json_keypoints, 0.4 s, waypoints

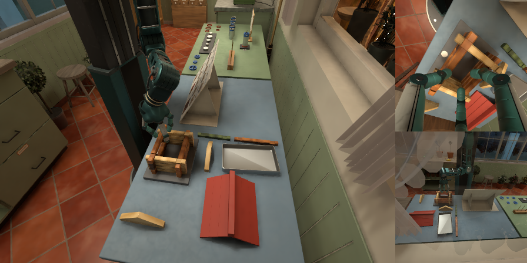R 183 -177 141, 10 4 -99, 93 36 11, 43, tips 0 -31 153, 25 15 152, -25 15 152. Base. Camera 524 -578 666, -31 63 -71, 91 41 -3
{"arm": {"points": [171.4, -181.4, 259.9, 154.2, -188.1, 137.2, 212.6, -165.7, 143.9], "thumb": [0.0, -30.5, 152.8], "index": [25.4, 14.7, 152.3], "middle": [-25.5, 14.7, 152.1]}, "base": [0.0, 0.0, 0.000]}

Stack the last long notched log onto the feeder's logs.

{"arm": {"points": [262.1, -131.2, 257.5, 245.7, -140.0, 134.8, 289.0, -94.4, 142.1], "thumb": [0.0, -30.0, 152.6], "index": [25.7, 15.2, 152.5], "middle": [-26.0, 14.7, 152.0]}}
